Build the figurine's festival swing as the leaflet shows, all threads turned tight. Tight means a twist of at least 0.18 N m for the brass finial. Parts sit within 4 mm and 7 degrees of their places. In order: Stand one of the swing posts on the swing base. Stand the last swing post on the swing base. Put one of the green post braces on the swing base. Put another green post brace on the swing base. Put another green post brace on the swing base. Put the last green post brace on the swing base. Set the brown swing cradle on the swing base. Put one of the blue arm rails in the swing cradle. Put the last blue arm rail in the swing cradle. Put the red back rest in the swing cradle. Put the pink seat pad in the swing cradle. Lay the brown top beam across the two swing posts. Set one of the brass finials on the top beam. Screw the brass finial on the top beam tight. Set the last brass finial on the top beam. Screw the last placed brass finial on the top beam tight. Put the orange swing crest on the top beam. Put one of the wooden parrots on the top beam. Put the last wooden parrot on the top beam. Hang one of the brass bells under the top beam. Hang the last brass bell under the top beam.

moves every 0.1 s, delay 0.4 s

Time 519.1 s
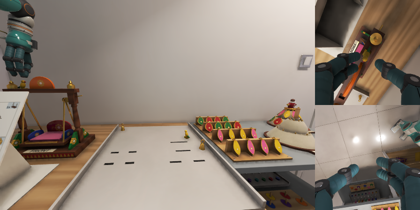C511 R615492198500600500400500509029t500476645i512523646m488523647e565415144 L365490358489599491454503589025t500521645i512480647m488478647e379439289 E546511

L557500493497534497500
L557501493497535497500
L557501493497535496500
L557500493497535496500
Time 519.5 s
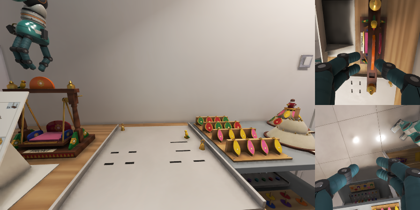C511 R614492198500600500400500509029t500476645i512523646m488523647e565415144 L385486355489599493504507600024t500521645i512480647m488480647e378439286 E546511

L557500493497534496500e507510523
L556500493497534496500e510512527
L556501493497535497500
L557503494497535497500
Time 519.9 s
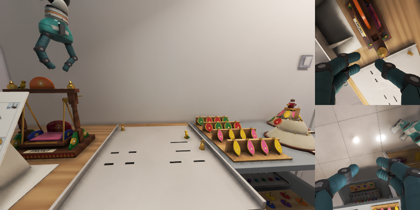C511 R615492198500600500400500509029t500476645i512523646m488523647e565415144 L410486352490599495553510584024t500521645i512480647m488480647e379440290 E546511

L557505496497535497500
L555511499498536496500
L553518503498537497500
L550525507498536497500
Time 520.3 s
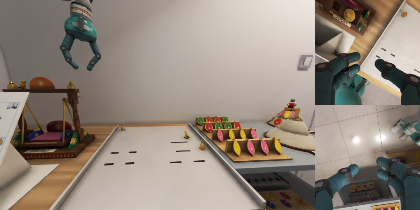C511 R615492198500600500400500509029t500476645i512523646m488523647e566415145 L434486349492600496588509546024t500521645i512480647m488480647e384445301 E546511

L547531510498536497500
L544533512499535497500
L543534512499535498500
L544534512499535498500e535518521
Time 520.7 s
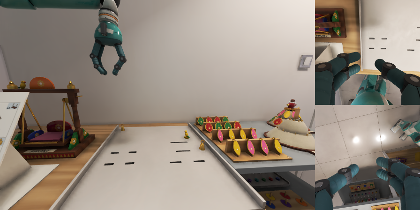C511 R615492198500600500400500509029t500476645i512523646m488523647e565415144 L457492349493600496600506494024t500521645i512480647m488480647e395450316 E546511

L544534513500535497500e535519518
L544534513500535497500e536522516
L543535512500535498500e538523514
L543535512500535498500
